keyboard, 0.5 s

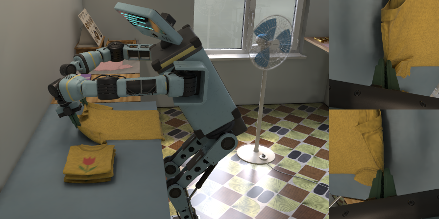R -445 783 1884, 35 94 2, -93 35 -6, 2. L -426 785 1613, 35 94 0, 93 -35 5, 2. Base. Camera 853, 0 40 92, 100 0 0

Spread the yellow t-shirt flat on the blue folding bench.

R> a7 f7 l1 L> a7 f7 l1 x2
